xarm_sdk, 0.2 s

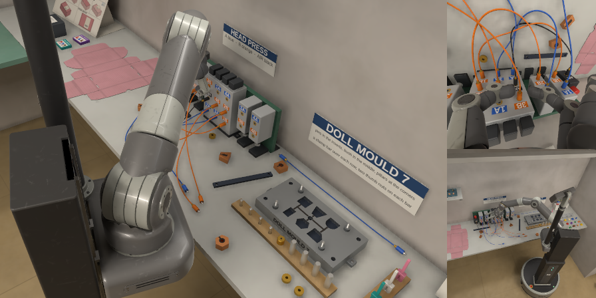R 415 717 199, 16 33 -93, -32 91 27, 21, tips 0 -23 158, 30 125 157, 0 21 160, -30 125 157. Base. Camera -22 -604 1107, 30 69 -66, 94 -35 6
arm.set_servo_cartesian([414.6, 716.6, 199.1, 164.0, 14.3, -164.8])
arm.set_gripper_position(117)
arm.move_thumb(0.0, -23.3, 157.9)
arm.move_index(30.3, 124.6, 156.9)
arm.move_middle(0.0, 21.0, 160.0)
arm.move_ring(-30.3, 125.1, 156.7)
base.move(0.0, 0.0, 0.0)

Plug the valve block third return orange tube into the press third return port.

arm.set_servo_cartesian([388.3, 691.6, 208.7, 164.7, 14.0, -168.6])
arm.set_gripper_position(119)
arm.move_thumb(0.0, -23.5, 157.3)
arm.move_index(30.3, 124.5, 157.0)
arm.move_middle(0.0, 21.3, 160.4)
arm.move_ring(-30.3, 125.0, 156.8)
base.move(-0.1, 0.0, 0.0)
